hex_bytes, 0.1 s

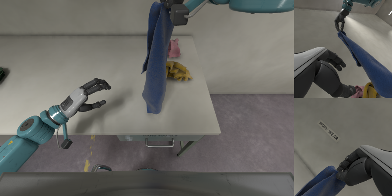R 47 146 363, -20 82 54, -28 -57 77, 0, tips 15 42 123, 21 54 125, 4 52 123. L -153 406 275, 66 52 55, -35 85 -38, 54, tips 15 -12 124, 21 -82 126, 4 -81 126. Base. Head 0 57. Camera 1423, 0 84 54, 100 0 0

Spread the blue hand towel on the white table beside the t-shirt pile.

800800800800800800FF480080080080080080080080080080F7E081480C80276F7338008008008007F37F3800800800800800800800800
